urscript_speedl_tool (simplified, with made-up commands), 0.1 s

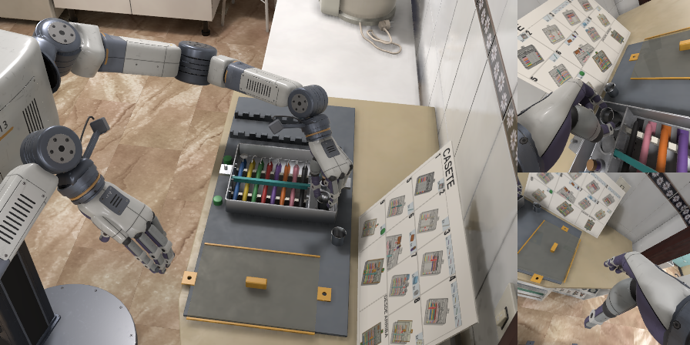R -190 810 637, 0 100 0, 94 0 -33, 96, tips 15 -12 123, 21 106 124, 4 106 125, -13 107 122, -28 104 102. L 168 1018 945, -2 98 -20, -56 15 81, 16, tips 16 -25 124, 15 -68 125, 6 -45 63, -10 -42 56, -22 -42 51. Base. Camera 1078, 1 71 71, 100 -2 0

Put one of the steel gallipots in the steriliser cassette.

right: speedl(in_tool([0.000, 0.000, 0.000, 0.00, 0.00, 0.00]), a=5)
right: rq_move(0)
right: set_thumb([0.000, 0.000, 0.000])
right: set_index([0.000, 0.000, 0.000])
right: set_middle([0.000, 0.000, 0.000])
right: set_ring([0.000, 0.000, 0.000])
right: set_little([0.000, 0.000, 0.000])
left: speedl(in_tool([-0.004, 0.006, 0.019, 0.00, 0.00, 0.00]), a=5)
left: rq_move(252)
left: set_thumb([0.000, 0.000, 0.000])
left: set_index([0.000, 0.000, 0.000])
left: set_middle([0.000, 0.000, 0.000])
left: set_ring([0.000, 0.000, 0.000])
left: set_little([0.000, 0.000, 0.000])
set_base([0.000, 0.000, 0.00])
